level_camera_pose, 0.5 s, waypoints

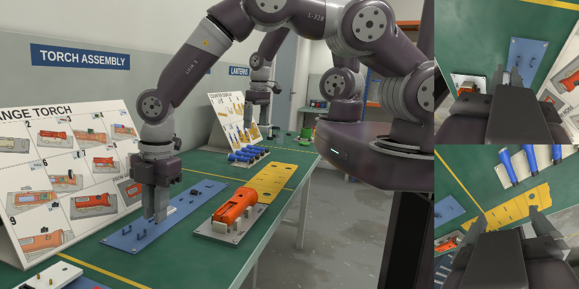R 152 171 1151, 0 100 1, 66 0 75, 94. L -114 285 600, -1 100 0, -88 -1 48, 19. Base. Camera 350, 1 22 98, 100 -5 0
R538543538500600501566500575094 L471571400499600500412499548019 B500500500

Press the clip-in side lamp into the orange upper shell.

L502566408500600500410500543015
